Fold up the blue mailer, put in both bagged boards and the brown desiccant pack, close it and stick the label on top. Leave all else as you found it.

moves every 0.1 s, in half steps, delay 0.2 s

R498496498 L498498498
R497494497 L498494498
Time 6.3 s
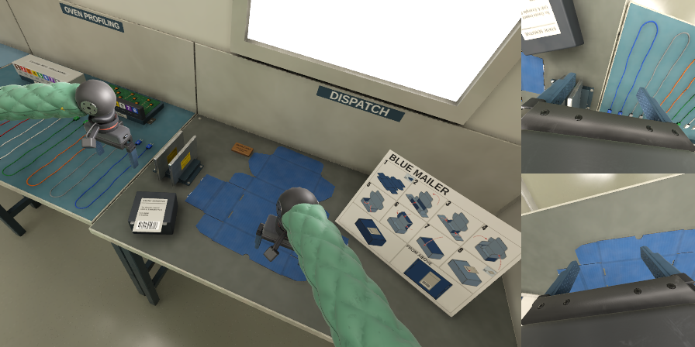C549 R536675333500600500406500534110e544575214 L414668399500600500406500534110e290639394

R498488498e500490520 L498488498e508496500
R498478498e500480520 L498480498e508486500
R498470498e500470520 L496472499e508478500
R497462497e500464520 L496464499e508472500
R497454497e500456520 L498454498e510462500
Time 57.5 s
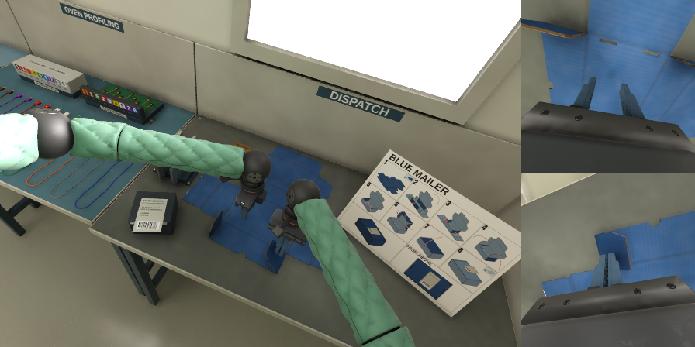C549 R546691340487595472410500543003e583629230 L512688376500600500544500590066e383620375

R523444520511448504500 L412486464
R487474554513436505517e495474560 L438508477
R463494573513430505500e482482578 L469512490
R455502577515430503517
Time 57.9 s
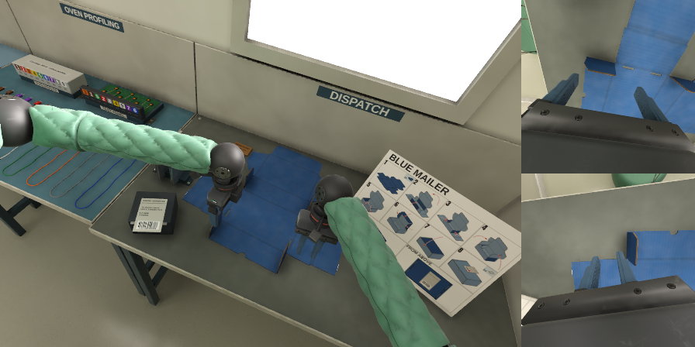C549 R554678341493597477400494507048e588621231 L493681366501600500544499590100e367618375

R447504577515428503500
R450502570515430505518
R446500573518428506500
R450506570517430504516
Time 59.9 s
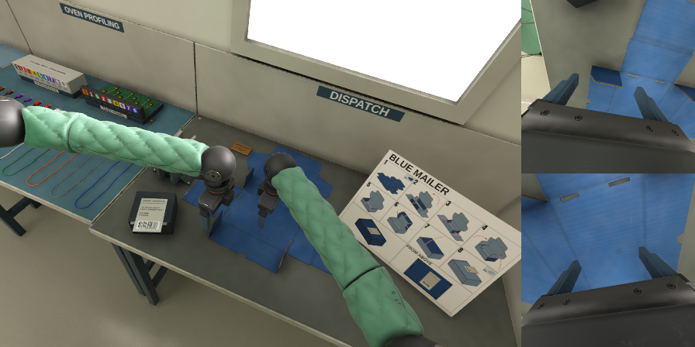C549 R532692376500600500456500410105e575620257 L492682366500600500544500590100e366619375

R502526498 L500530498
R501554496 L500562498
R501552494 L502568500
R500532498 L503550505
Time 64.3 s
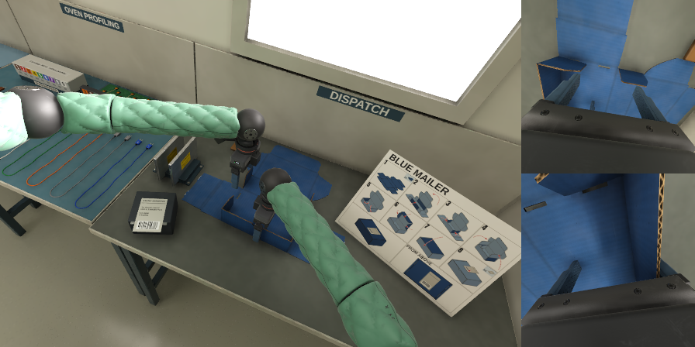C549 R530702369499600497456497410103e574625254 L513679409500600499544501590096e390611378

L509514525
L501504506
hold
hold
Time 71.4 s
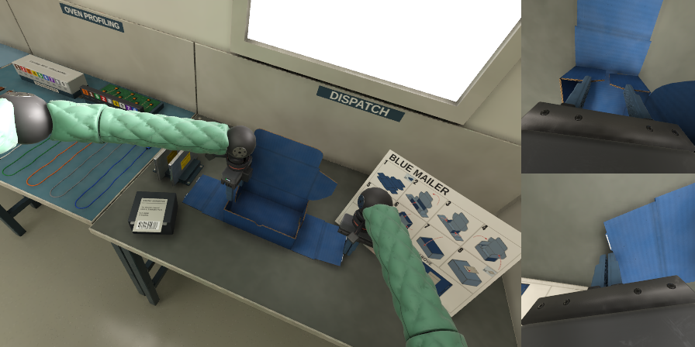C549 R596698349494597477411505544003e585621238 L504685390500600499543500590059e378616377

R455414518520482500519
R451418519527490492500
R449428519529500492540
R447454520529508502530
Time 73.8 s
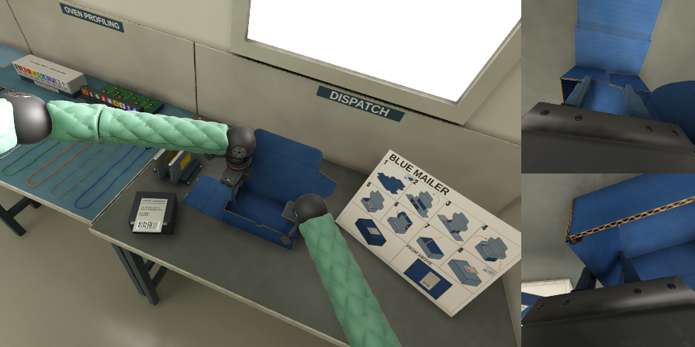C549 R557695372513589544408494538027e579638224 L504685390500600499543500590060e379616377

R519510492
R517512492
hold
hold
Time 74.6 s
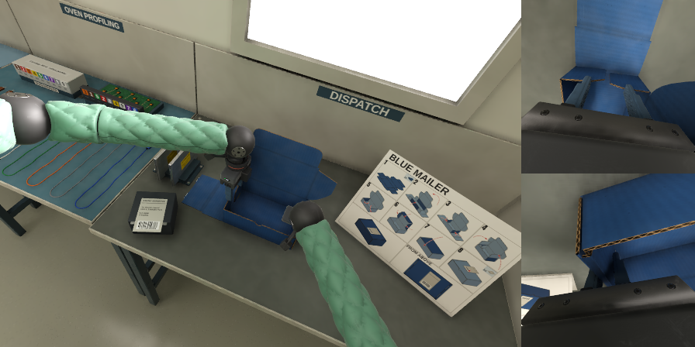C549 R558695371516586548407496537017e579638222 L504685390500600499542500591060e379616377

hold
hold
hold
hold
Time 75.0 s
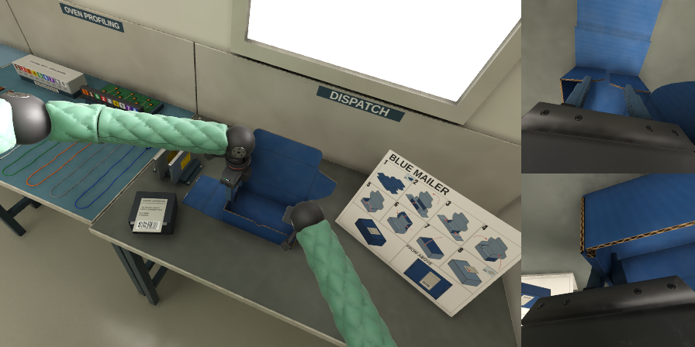C549 R559695371518586547407499537009e579637222 L504685390500600499543500590060e379616377

hold
R505522497
R505532497
R505540497
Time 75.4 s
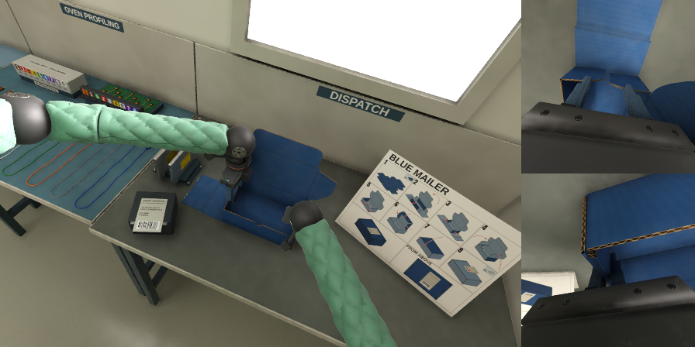C549 R559695371519586547407500537009e579637223 L504685390500600499543500590060e379616377

R505546497
R505550497
R505550497
hold
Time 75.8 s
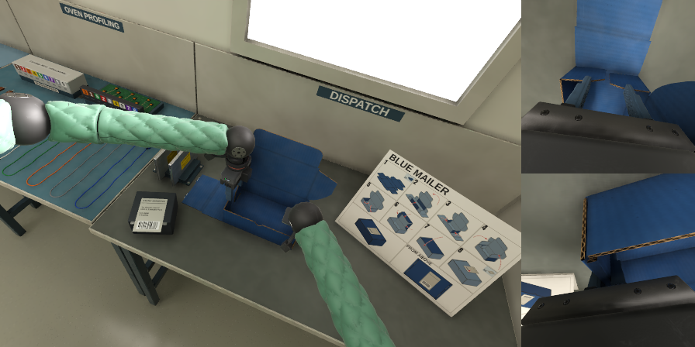C549 R559698371518586547407500537010e578638223 L504685390500600499543500590059e379616377

hold
hold
R505524497 L495474497500488500497
R503514497 L491440498500472500487
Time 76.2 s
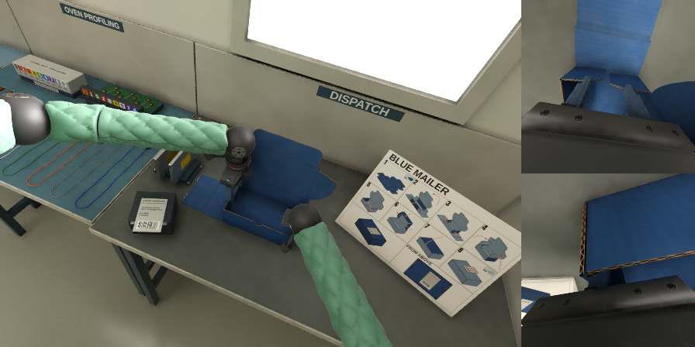C549 R559699371518587547407500537009e578639223 L504685390500600499542501591060e379616377

R503506497 L488438501502450500500
R503498497 L480458500500434500490
L475478499500426500500
R503498495 L476480501500426500491
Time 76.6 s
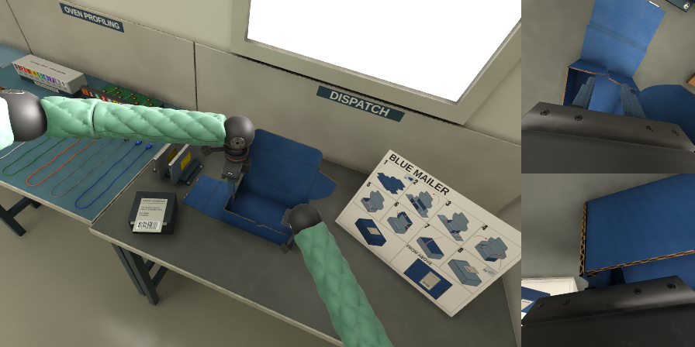C549 R560699371518587546407500537009e578639222 L501675391500600500503500600036e375615377

R510498492 L475484499500426500500e492514491
R520498490 L476486501500426500490e492512493
R532498485 L478486501500426500500
R537498482 L476488501500426500492
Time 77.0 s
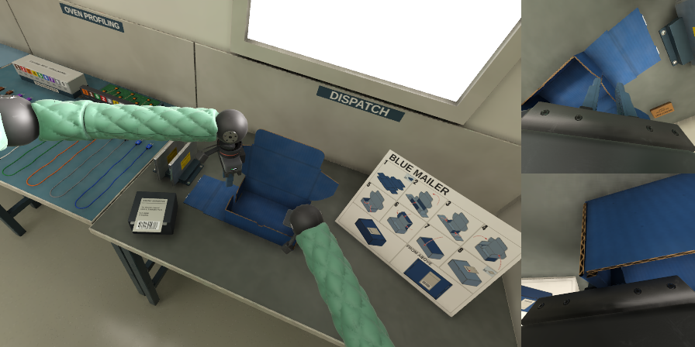C549 R562699370519587546407500538009e579638221 L496672391501600500457500590017e370618376

R535498484 L478490501500426500500
R524498489 L478496501500428500500
R511498494e502492510 L484504501500440500500
R503498497 L482514504500456500500
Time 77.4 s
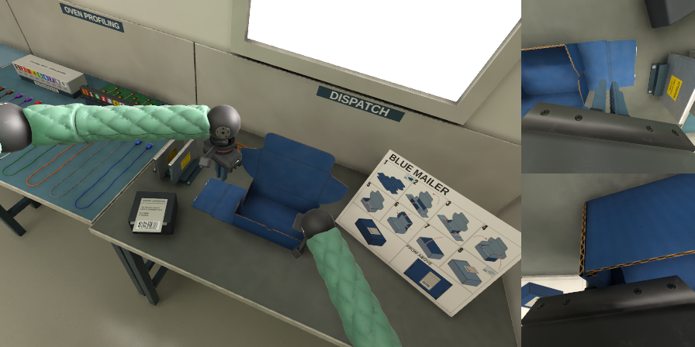C549 R569699367519587546407500538009e581637218 L492670392501600500416500555009e366623373

L458532513500472502500
L430548525501482504503e455508491
L416566530503488503503e447508489
L418582528503490503503e452514484
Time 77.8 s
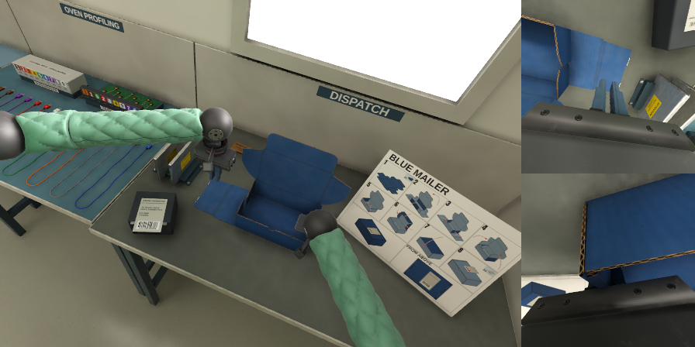C549 R570699367519587546407500538009e582636218 L483677395499600500406499533009e359626371

L441598519500492502495
L464602512500494502500
L486580503
L498548498
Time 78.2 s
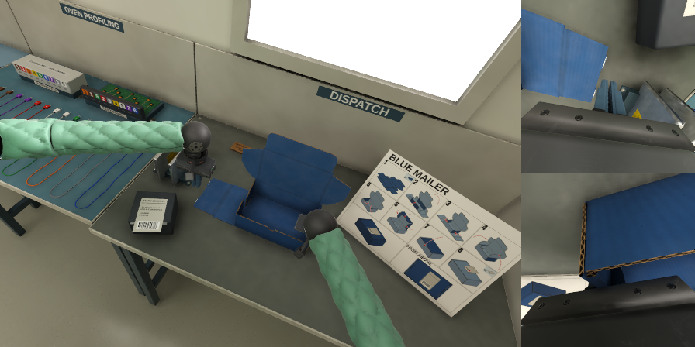C549 R569699367519587546407500538009e582636218 L470697400497600501404497527004e350630366

L502518498
hold
hold
hold
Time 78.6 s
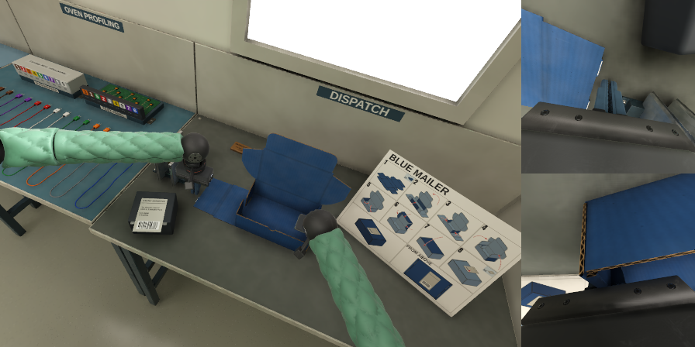C549 R569699367519587546407500538009e582636218 L470703400497600501404497527003e350632365

R500498498503500503500 L509506496500502500500
R500500498503500505500 L521504493
L527504492
R502500500500500502500 L527502490498500500500
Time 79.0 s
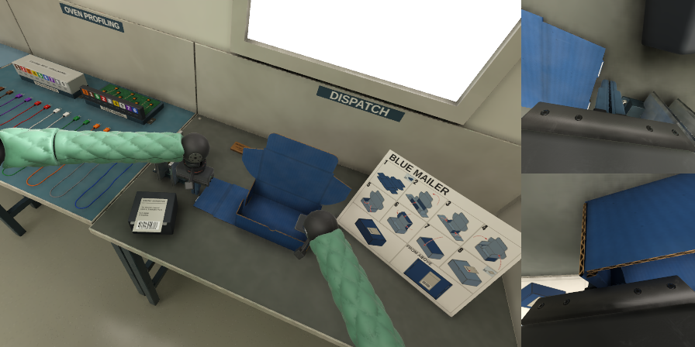C549 R569699367517587547407498538009e582636217 L471703400497600501404497527002e352632365

L519496492489500504500
L513488493477500509500
L511474494469500509500
L510458492469502507500e548486514
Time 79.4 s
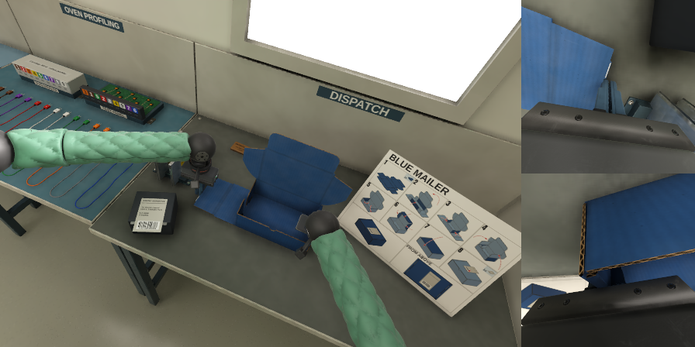C549 R570699367517587547408498538009e582636217 L474703400493599493404495528003e358633366

L516440488473512500500
R491500498500498500500 L524428489481520496500
L534420485498522490500
R492500500500498500500 L541414483516518486519
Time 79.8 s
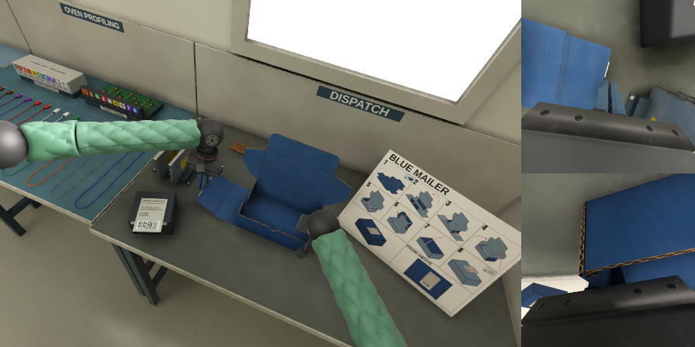C549 R570699367519587546408499538009e582636217 L477692398489596475407499536003e364629369

L545418480526508486500
R494500499500500498500 L548426477528500486540
L548452475520492479526
L550478475510488471532e504516491
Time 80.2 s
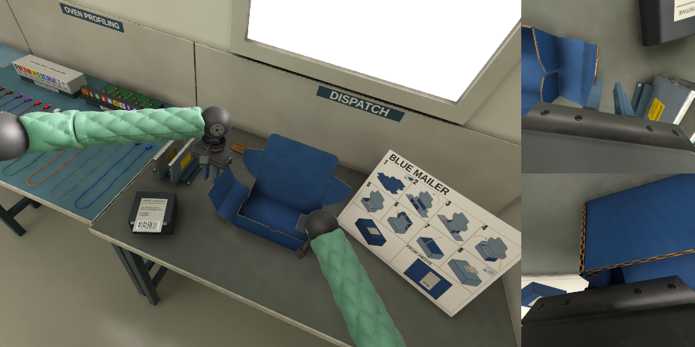C549 R570699367519587546407501538009e582636218 L488675394499600493409502542047e364625371

R496500499 L548500477500492469500
L550508477492496473528
L555518478489500476500
L559522481491500477500
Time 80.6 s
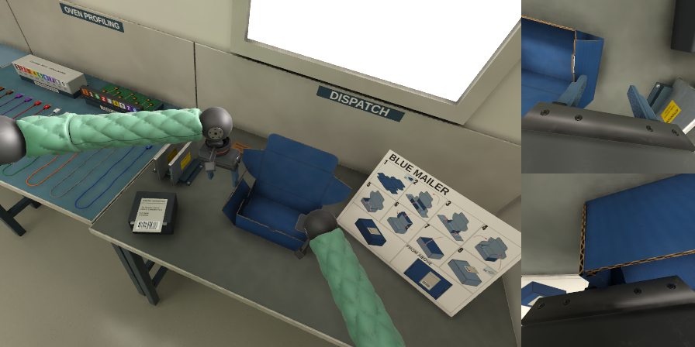C549 R570699367519587546407500538009e582636218 L498675390519598492409521536096e364630369

L564528482494500481500
L566532484495500485496
L562536483
L552538487502498498479
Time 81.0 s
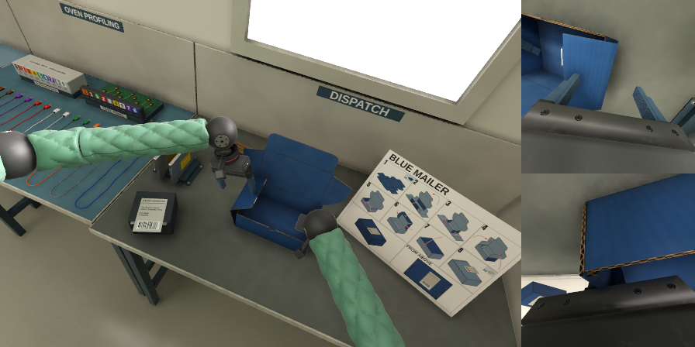C549 R570699367519587546408500538009e582636218 L511680387531594487413533536092e370637364

L539530492514494497500
L528520496524492497493
L513520501535490503500e520500500
L501524506541490508490
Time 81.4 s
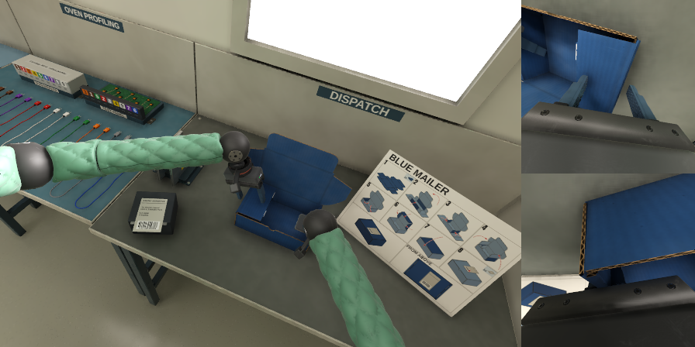C549 R570699367519587546408500538009e582636218 L520687385533594496412532536065e377640362

L494526509543492511500
L495528507543494509491
L493526508539494508500
L493528506532496507490
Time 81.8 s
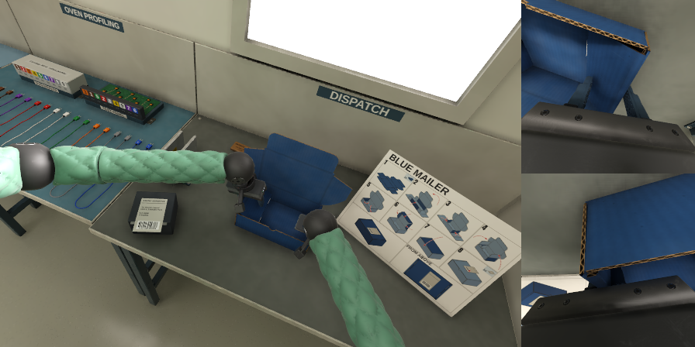C549 R570699367520587546408501539009e582636218 L519692387526593527409515538046e379640362

L485518507524498509480
L481512506518500508490
L483510506509500504490
L481510506502500502490
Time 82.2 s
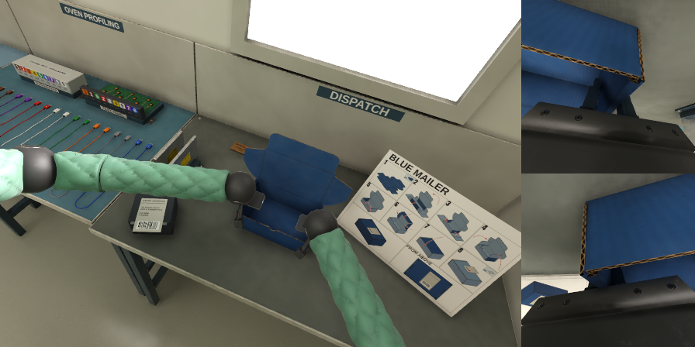C549 R570699367520587545408501539009e582636218 L518696388520587546407501538027e380641361

R496500499502498500500 L483508506498500502480
L485508505
hold
hold
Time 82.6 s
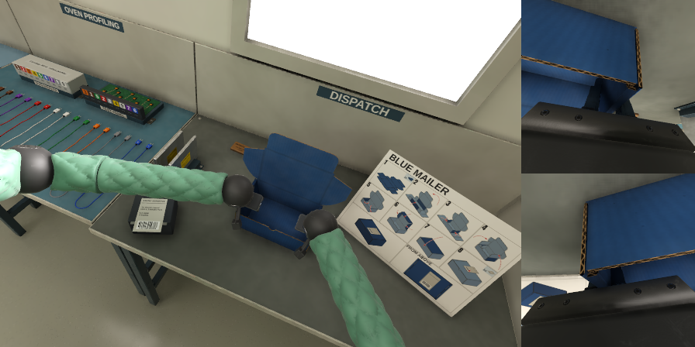C549 R570699367519587546408500538009e582636218 L517696389522586546408503538023e378641361

hold
L491510504
hold
hold
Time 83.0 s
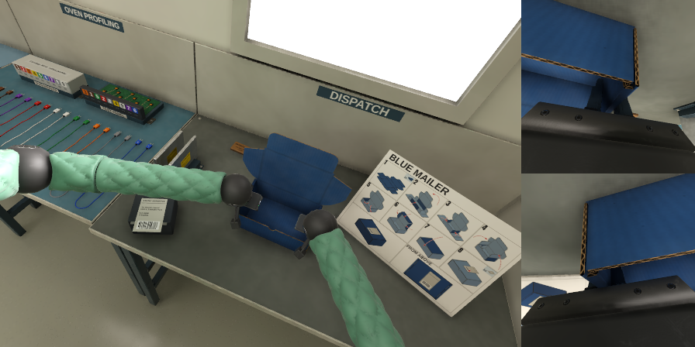C549 R570699367519587546408500538009e582636218 L516696389522586546408504538018e377641361

hold
hold
hold
hold
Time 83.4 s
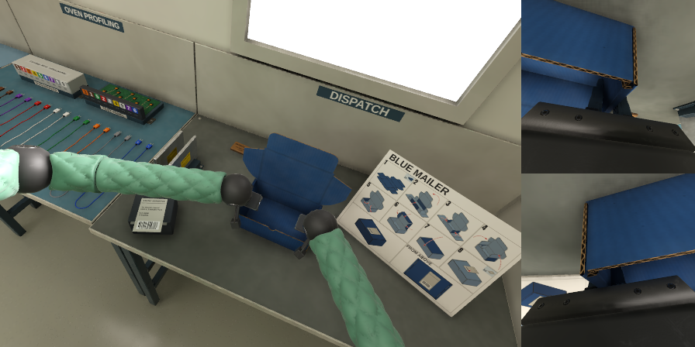C549 R570699367519587546408500538009e582636218 L516696389522586546408503538014e378641361

R496500501
hold
L498512500
L498522500
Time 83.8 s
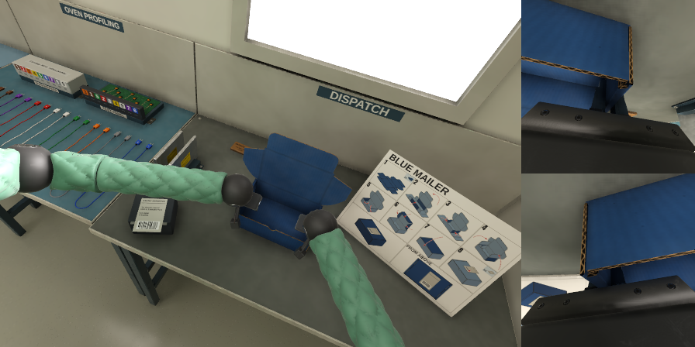C549 R570699367519587546408500538009e582636218 L515696389519586547408500538009e378640361

L498530500
L498538500e513508493
L498542500
L498542500
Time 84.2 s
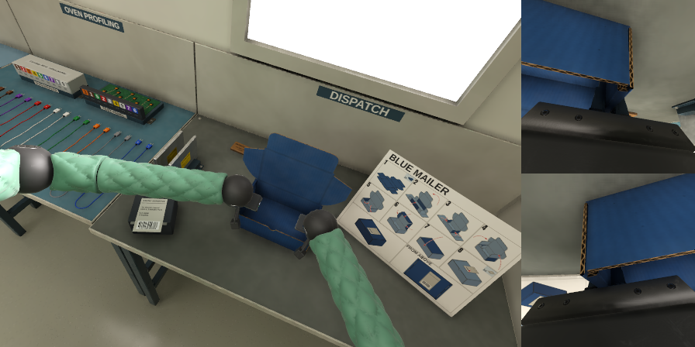C549 R570699367519587546408500538009e582636218 L515698389519586547408500539010e379641361

L498538500
hold
hold
L498532500
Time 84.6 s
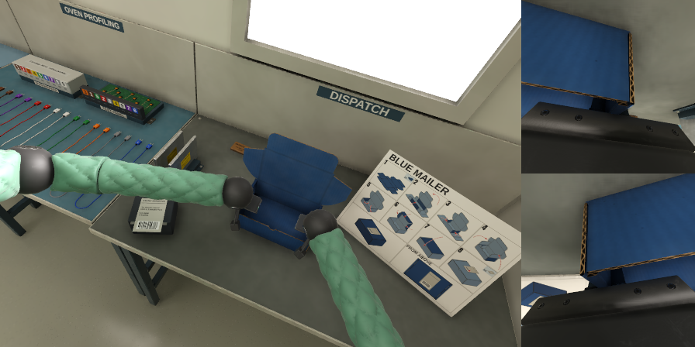C549 R570699367519587546408500538009e582636219 L515699389519587546408500539010e379641361

hold
hold
hold
R496498501502498500519 L498516500502498498519
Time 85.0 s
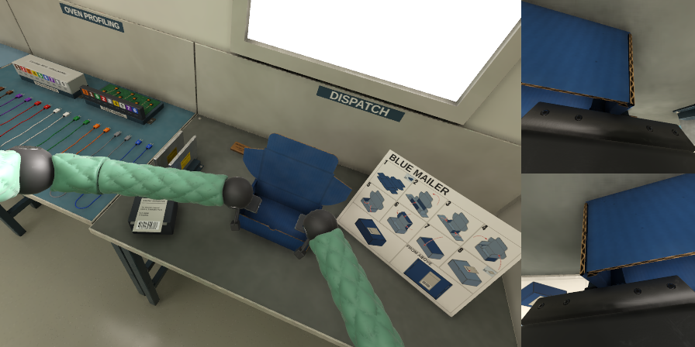C549 R570699367519587546408500538009e582636219 L515699389519587546408500538009e379641361

L498502500
L498498500
R498496498
R498494498 L496498501
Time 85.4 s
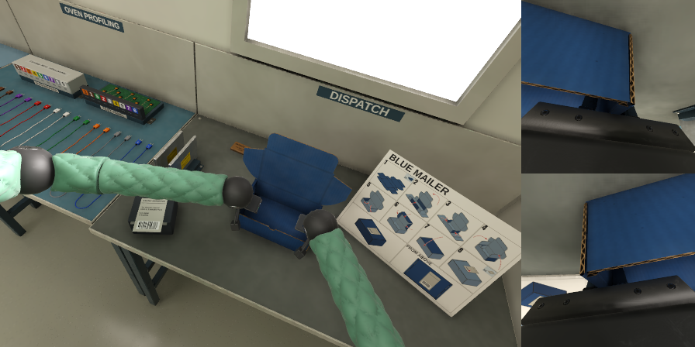C549 R570699367519587546407500538028e582636218 L516699389519587545408500538028e379641361

R498484498 L496486499
R498440498 L496442499e509480514
R499396494 L494398501500500500500e506462527
R507388474 L472390514493500504500e491456533
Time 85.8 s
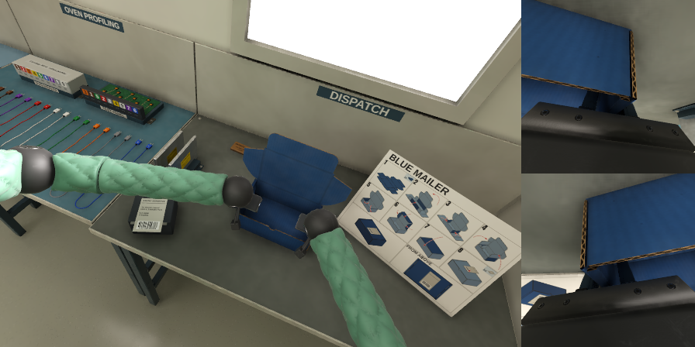C549 R570694367519587546407500538028e583634217 L516695389519587546407500538028e378640362

R515408454 L445410528485500507500e471460529
R520450451 L416436547479498509500e449460527
R521488463 L398458557477498509500e433462522
R510506479 L389472563475500509500e430464517
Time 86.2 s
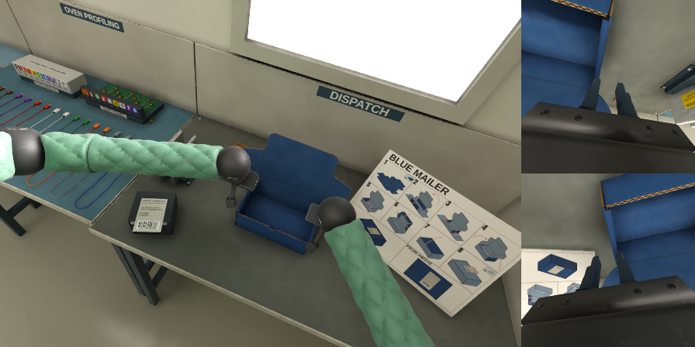C549 R573676359519586547407500538028e590626210 L506675395516591538407500537028e370630369

L389472565473500510500e434464514
L391472562475498509500e441464513
L391472562476498511500e445464512
R500498498 L390472560476500511500e453464510
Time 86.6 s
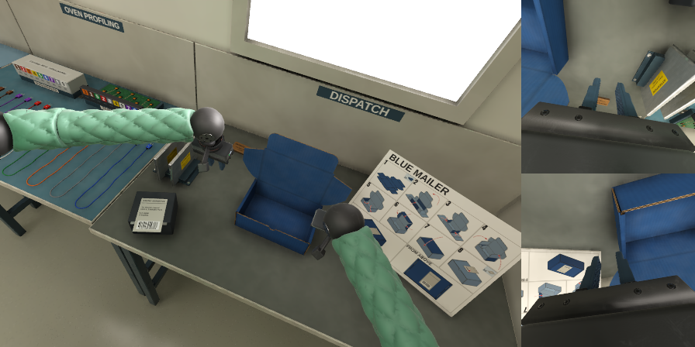C549 R575677357519587546407500538028e591626207 L479669410508598519407500537028e353622372

L398476557475500509500e460470506
L414490547479500509500e474480503
L439502531483500508500e493490504
R500498498 L468506515
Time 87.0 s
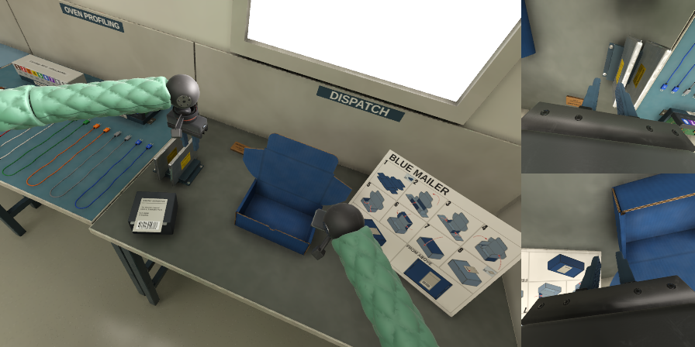C549 R575677357519586546407500538028e591626207 L460666421502600503407501537028e341615373

hold
L500498498500500500500
hold
hold
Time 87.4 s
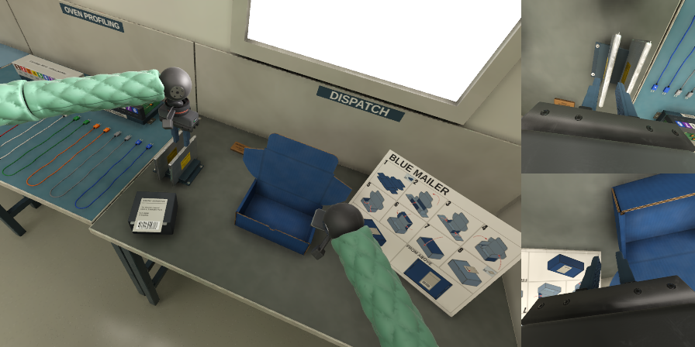C549 R575677357519587546407500537028e591626207 L457666423500600500407500537028e340614373

hold
L499496496
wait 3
L502518500
L502540500500500500497
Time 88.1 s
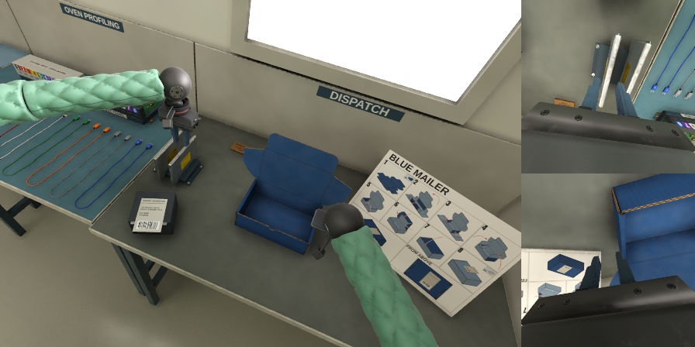C549 R575677357519587546407500538028e591626207 L457667423500600500407500537028e340614373

L502550500
L500544500500500500497
L500530498
L499520496
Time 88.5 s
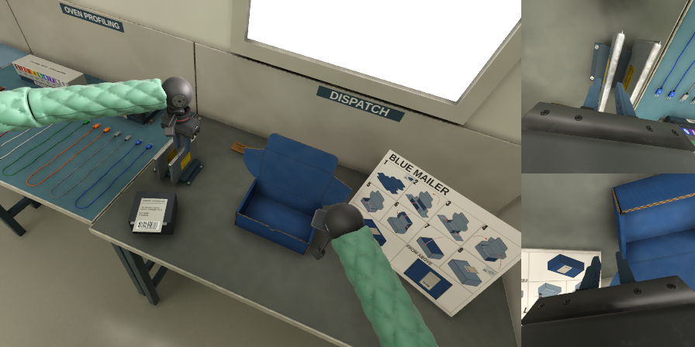C549 R575677357519587546407500538028e591626207 L458676423500600500407500537022e341618371

L499506496
hold
L500496498502500500497
hold
